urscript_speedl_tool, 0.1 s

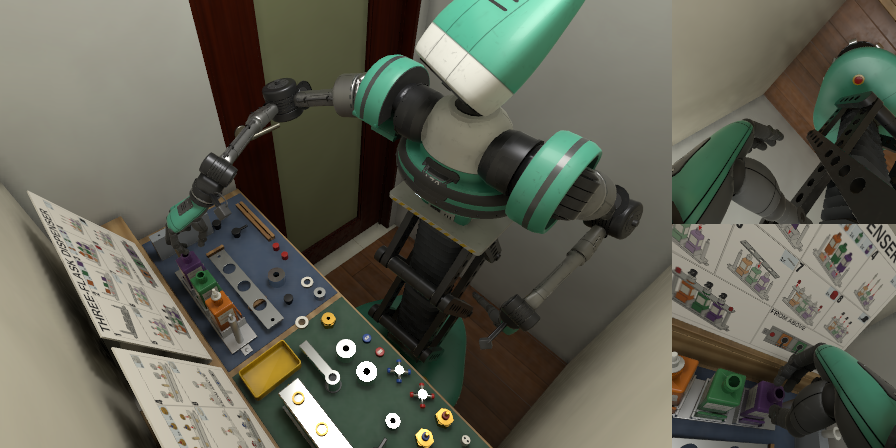R -351 799 626, -2 100 0, -92 -2 -39, 23, tips 15 28 125, 24 65 126, 6 66 125, -10 41 64, -22 40 58. L 411 1012 568, -25 56 79, -64 -71 30, 96, tips 15 12 123, 21 -106 124, 4 -106 125, -13 -107 122, -28 -104 102. Base. Camera 1846, 0 76 66, 100 0 0

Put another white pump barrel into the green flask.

speedl(in_tool([-0.226, 0.042, 0.014, 0.01, 0.00, 0.07]), a=5) # right
rq_move(193) # right
set_thumb([0.000, 0.000, 0.000]) # right
set_index([0.000, 0.000, 0.000]) # right
set_middle([0.000, 0.000, 0.000]) # right
set_ring([0.000, 0.000, 0.000]) # right
set_little([0.000, 0.000, 0.000]) # right
speedl(in_tool([0.000, 0.000, 0.000, 0.00, 0.00, 0.00]), a=5) # left
rq_move(0) # left
set_thumb([0.000, 0.000, 0.000]) # left
set_index([0.000, 0.000, 0.000]) # left
set_middle([0.000, 0.000, 0.000]) # left
set_ring([0.000, 0.000, 0.000]) # left
set_little([0.000, 0.000, 0.000]) # left
set_base([0.000, 0.000, 0.00])
